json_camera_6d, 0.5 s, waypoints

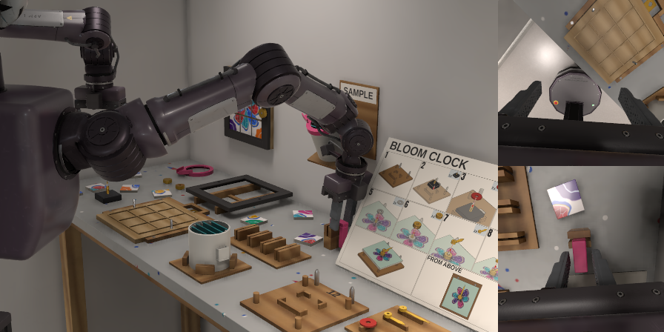R 208 127 1641, -11 91 41, 79 -17 58, 31. L -349 -68 1733, 0 96 28, 98 6 -21, 110. Base. Camera 652, 0 -96 -28
{"right": {"position": [0.208, 0.127, 1.641], "rotation": [-0.598, -0.388, 0.702, 0.795, -0.172, 0.582], "gripper": 0.031}, "left": {"position": [-0.349, -0.068, 1.733], "rotation": [0.215, -0.274, 0.937, 0.977, 0.060, -0.207], "gripper": 0.110}, "base": [0.000, 0.000, 0.000]}

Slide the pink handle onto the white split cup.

{"right": {"position": [0.207, 0.121, 1.640], "rotation": [-0.596, -0.379, 0.708, 0.797, -0.173, 0.579], "gripper": 0.000}, "left": {"position": [-0.349, -0.068, 1.733], "rotation": [0.215, -0.274, 0.938, 0.977, 0.059, -0.206], "gripper": 0.110}, "base": [-0.001, 0.000, 0.001]}
